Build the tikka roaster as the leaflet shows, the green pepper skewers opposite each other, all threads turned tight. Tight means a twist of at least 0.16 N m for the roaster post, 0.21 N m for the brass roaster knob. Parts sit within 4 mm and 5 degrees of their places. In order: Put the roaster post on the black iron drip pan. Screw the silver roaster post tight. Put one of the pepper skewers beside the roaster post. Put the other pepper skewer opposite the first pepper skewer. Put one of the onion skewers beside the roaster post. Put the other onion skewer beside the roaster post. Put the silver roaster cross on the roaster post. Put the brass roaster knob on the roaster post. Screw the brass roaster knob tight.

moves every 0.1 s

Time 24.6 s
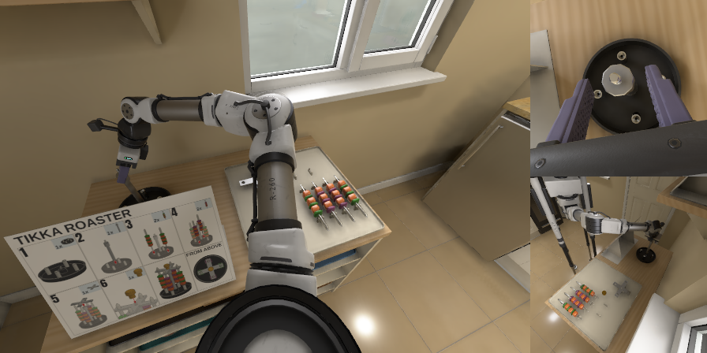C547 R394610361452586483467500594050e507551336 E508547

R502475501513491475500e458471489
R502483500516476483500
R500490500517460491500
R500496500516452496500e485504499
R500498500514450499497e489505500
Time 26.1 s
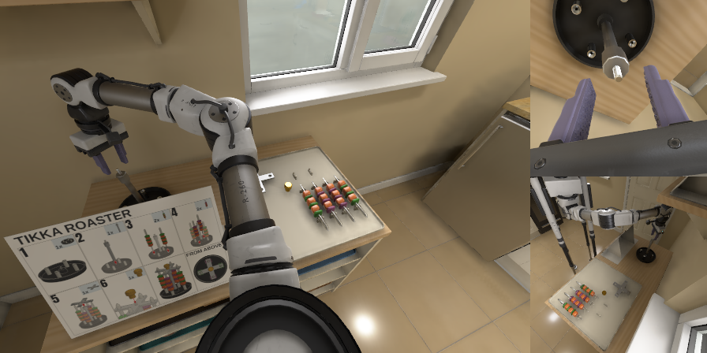C547 R394603360487599494461490408047e486552334 E508547

R500500500506448500500e494504499
R500500500506447500500
R499500500506447500500
R500501500506448500500e494505500
R500501500505448500500
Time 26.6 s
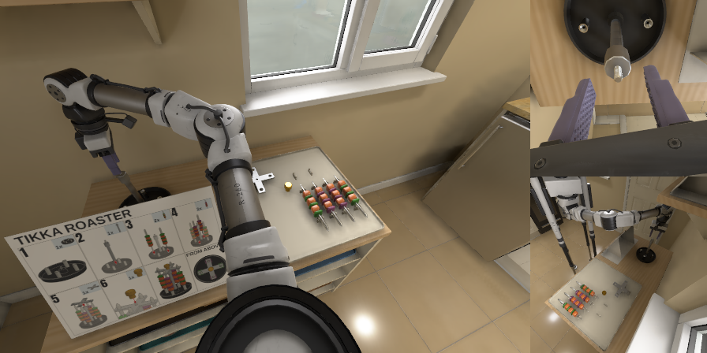C547 R394604361493600495559500419047e483555333 E508547

R500500499505447500500e495501499
R499500499504447500500
R500500500504448500500e496501499
R500500501504448500500
R500500500504447500500e495501500
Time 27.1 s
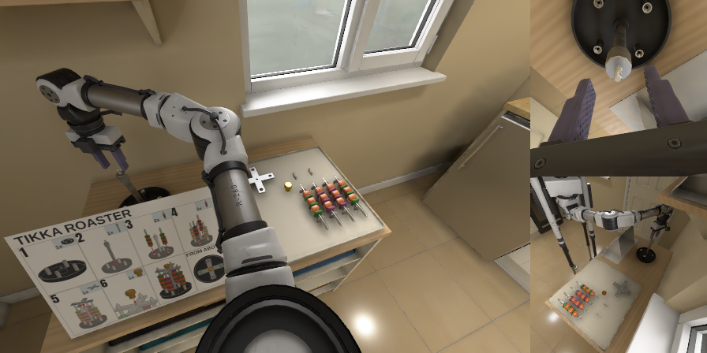C547 R394603360497600498600503500047e481556333 E508547

R499500500503447499500
R499500500503449499500e496500499
R499501500502455499500
R500500500502462499500
R500500500501473499500
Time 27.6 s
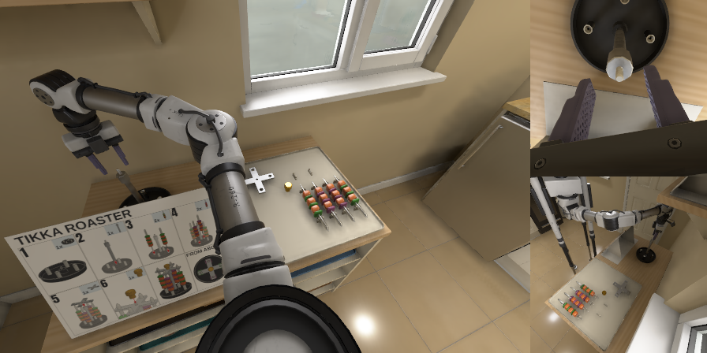C547 R394604360500600500574500568047e479557333 E508547

R500500500501483499500
R500500500500492500500
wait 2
R500500500500500500500
hold
R500502500
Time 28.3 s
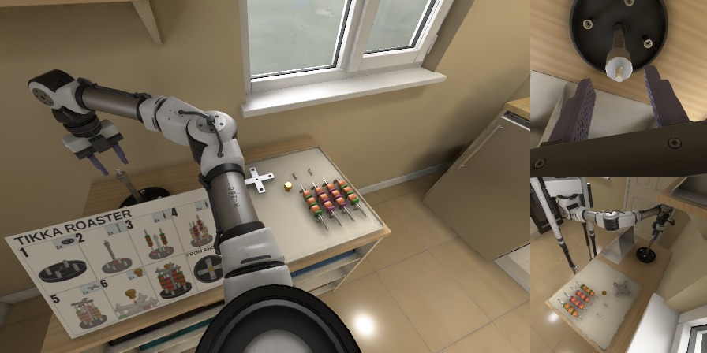C547 R394604360500600500562499579047e478558333 E508547

R500510500e500501501
R500520500e501506502
R500524501e503510502
R500523501
R501518500
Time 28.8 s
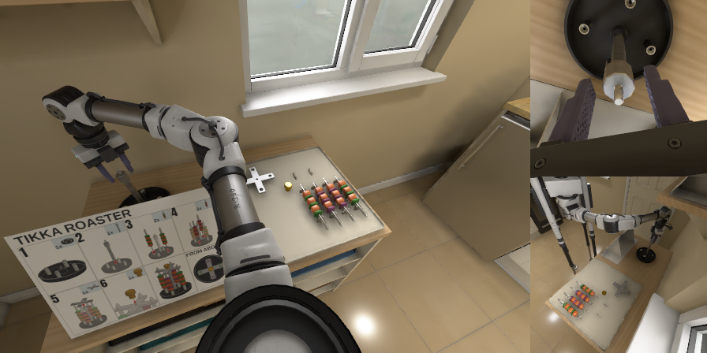C547 R394612361501600500562500579047e479561334 E508547

R500514500500500500460
R500509500500500500460
R500505500500500500460
R500501500
R500500500500500500464
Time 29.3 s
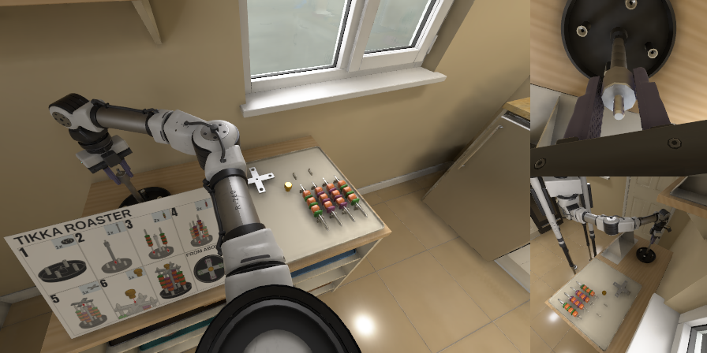C547 R394617361501600500562499579028e479563334 E508547

hold
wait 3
R500500500500522500500
R500500500500544500500e498496500
R500500500500555500500
R500500500500556500500e500494499
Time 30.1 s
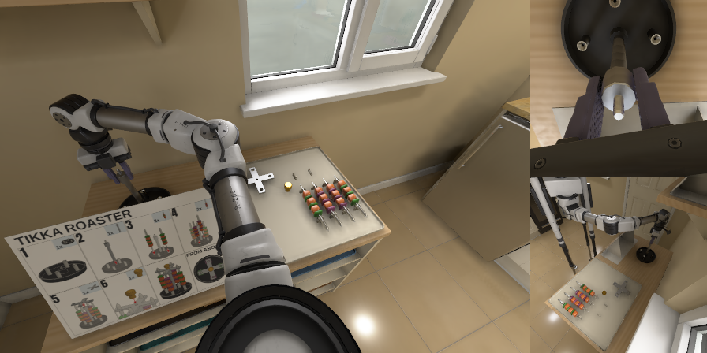C547 R394617361501600500587499549028e479563334 E508547

R500500500500556500500
R500500500500556500500
R500500500500556500500e499497500
R500500500500556500500
R499500500500556500500e499495499
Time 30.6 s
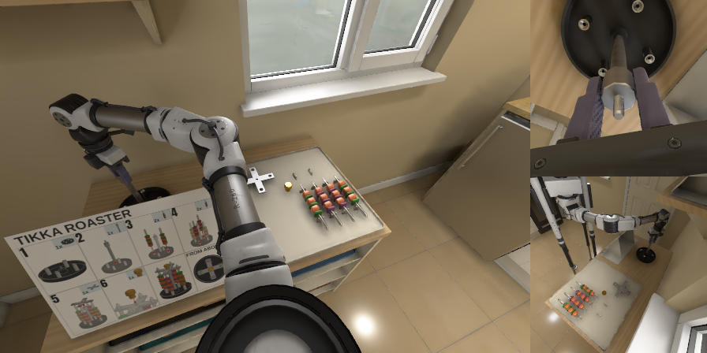C547 R394617361501600500588500453028e479561334 E508547

R499500500500556500500
R500500500500556500500e500494499
R500500500500556500500
R500500500500556500500
R499500500500556500500e499496499
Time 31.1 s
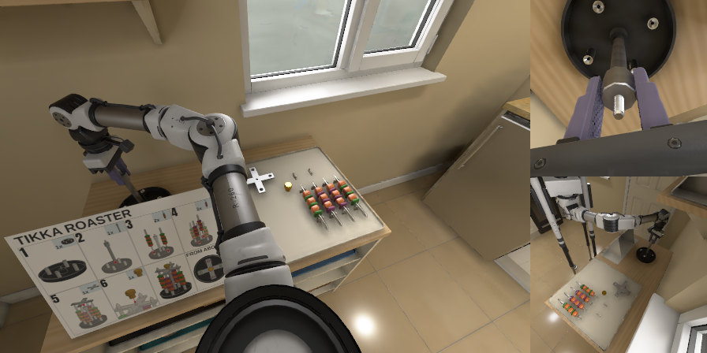C547 R394617361501600500509500400028e479560333 E508547

R499500500500556500500
R499500500500556500500e498495499
R499500500500556500500
R500500500500556500500e499494499
R500500500500556500500
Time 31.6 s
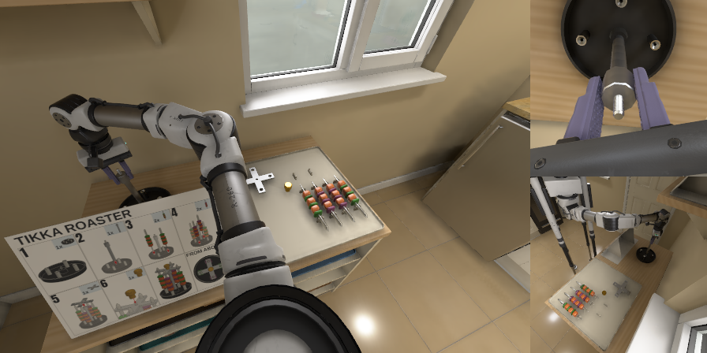C547 R394617360501600500415501447028e479557333 E508547

R499500500500556500500e499493498
R499500500500556500500
R500500500500556500500
R500500500500556500500e499492498
R500500500500556500500
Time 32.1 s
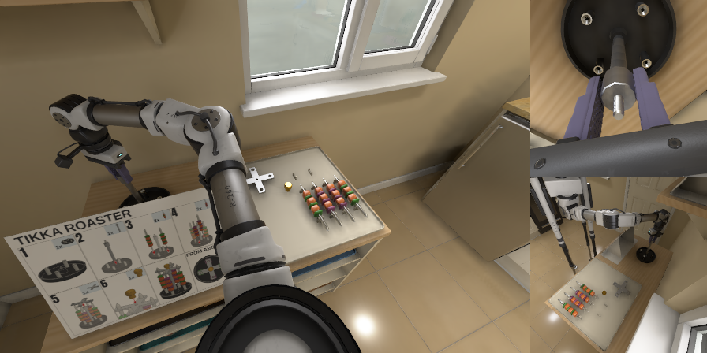C547 R394617360501600500409500542028e479554332 E508547

R500500500500556500500
R500499500500553500500e499493498
R500499500500534500500
R499499500500514500500
hold
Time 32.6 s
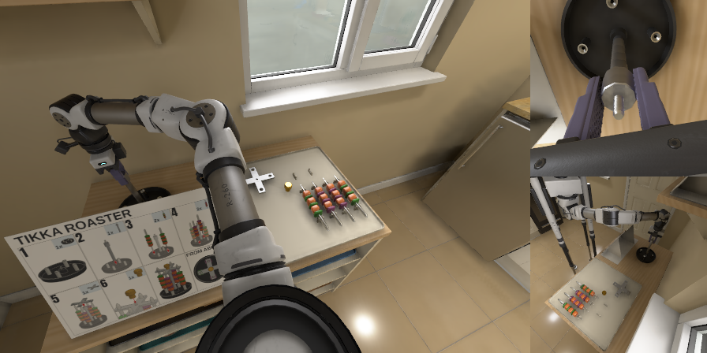C547 R394617361501600500458500591028e479552332 E508547

R500499500
R500499500500499500512
hold
hold
hold
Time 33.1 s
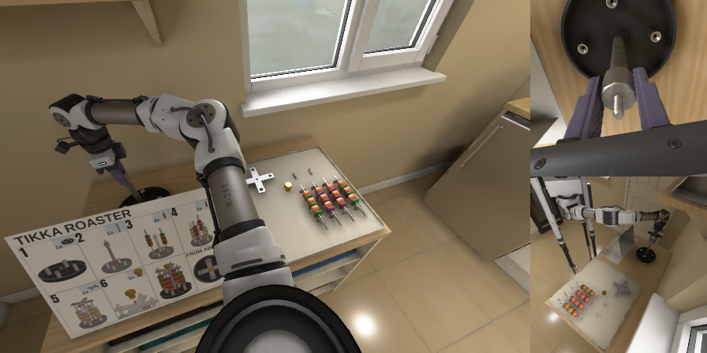C547 R394617360500600500458500591028e479552331 E508547

hold
hold
R500501500500496500500
R500501500500477500500
R500500500500456500500e500506502
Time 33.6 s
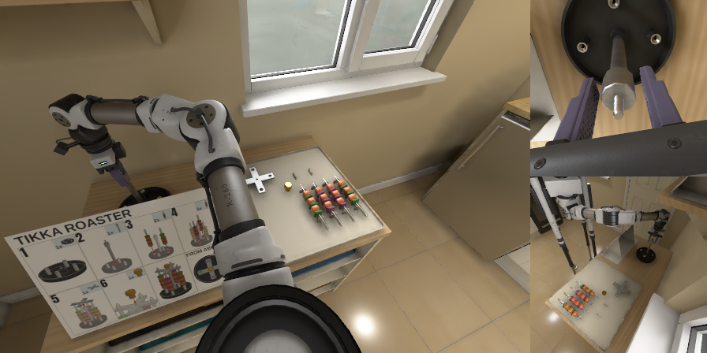C547 R394617360500600500447500585040e479552332 E508547

R500500500500444500500
R500500500500442500500e501504501
R501501500500441500500
R500500500500441500500
R500500500500441500500e501505501
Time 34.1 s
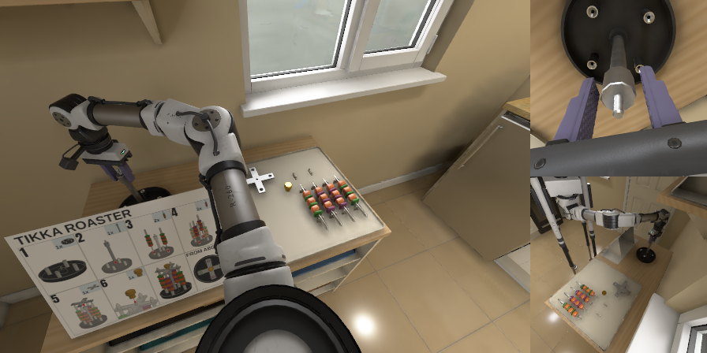C547 R394617360500600500400500509040e479556333 E508547

R500500500500441500500
R500500500500441500500
R500501500500441499500e499504500
R500500501500442500500
R500499500500441500500
